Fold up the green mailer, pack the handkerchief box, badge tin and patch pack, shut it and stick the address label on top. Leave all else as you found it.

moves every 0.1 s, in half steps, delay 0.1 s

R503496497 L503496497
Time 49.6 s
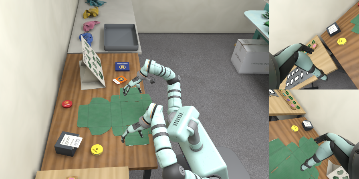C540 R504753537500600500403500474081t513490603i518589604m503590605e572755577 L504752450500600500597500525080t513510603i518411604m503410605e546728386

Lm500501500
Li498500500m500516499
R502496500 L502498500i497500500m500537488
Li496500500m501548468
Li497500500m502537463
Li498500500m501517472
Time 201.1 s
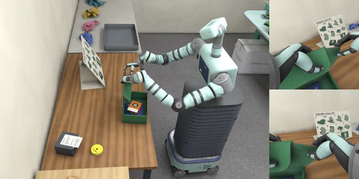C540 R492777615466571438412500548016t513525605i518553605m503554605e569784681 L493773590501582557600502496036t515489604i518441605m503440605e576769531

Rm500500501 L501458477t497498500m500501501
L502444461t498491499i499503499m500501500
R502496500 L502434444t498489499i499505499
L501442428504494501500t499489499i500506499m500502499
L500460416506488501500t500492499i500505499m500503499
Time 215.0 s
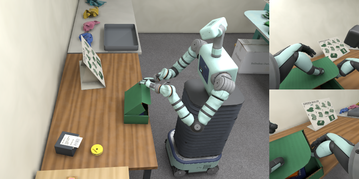C540 R521796601447559440430509571012t517528605i519555607m504551604e590806669 L524776586457564564584554502052t513493604i518428605m504428605e610801518

Rt497489500i499508499m500511501
Rt497491500i499506499m500508501 Lt500501500
Rt497495499i499502499m500504500
hold
hold
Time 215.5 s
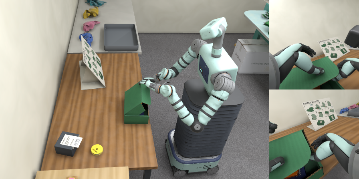C540 R521796601447559439430509571030t514518605i518561606m504561605e590806669 L524776586457564564584555502052t513493605i518428605m504428605e610801518

Lt499501499
hold
Rt499500500
R500498502 Lt499500500
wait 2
R504496501
R519496504
R534496505
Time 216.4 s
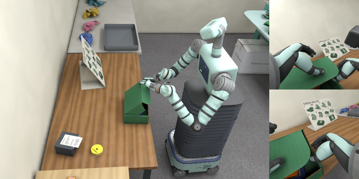C540 R522796602447559439430509571030t513518604i517561605m504560605e591806669 L524776586457564564584554502053t513494604i518428605m504428605e610801518

R540496504
R539494510t500496500i500503500m500504500e521512504
R539484539t500491500i500509500m500509500
R532478565502498500500t500485500i500514500m500514500e539518530
R500480566508484500500t500483500i500517500m500517500e514500554
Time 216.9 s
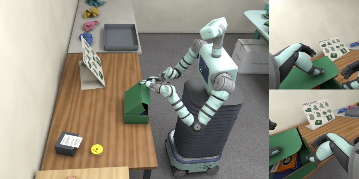C540 R532794610447560439429509570045t512511604i517569605m503568605e599811673 L524776586457564564584554502052t513494604i518428605m504428605e610801518

R467486548515466501500t501484501i500518500m500518501e469472584
R442496527519452502500t501486499m500515500
R428506509521444504500t500490498m500510500
R425510504523442503500i500504499
R425510502523442503500
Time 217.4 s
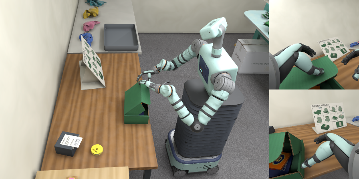C540 R520794616471569434408499539081t513492604i518587605m503588605e586796695 L524776586457564564584554502053t512494604i518428605m504428605e610801518

R425508502521442504500
R425508502521442504500t500499500
R424510500523442503500 Lt501500500
R426510499523442503500
R440510495523442503500
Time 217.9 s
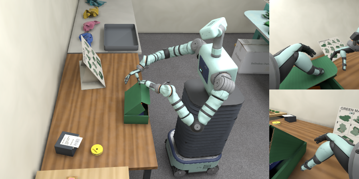C540 R500799616504583444402494483081t513489603i518589604m503590605e569775698 L524776586457564564584555502052t513494604i518428605m504428605e610801518

R459510490523444503500 L502500500
R474512485524444505500 L500516500
R486514481524446505500 L500534500498500502500t499500500
R500522471515464503500 L500542500
R516532460507486503500 L498544500501500504500
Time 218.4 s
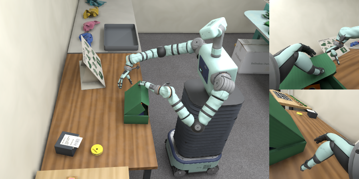C540 R491803613524592470423500436081t513489603i518589604m503590605e560767680 L523781586456564563583555502052t514493604i518428605m504427605e613803519

R525536456 L496544501501500506500
R526532460 L494544501500500508500t498500500
R517518476 L500540500499500506500
R509504492 L506538501499500504500t497500500m499502500
L508536500499500504500
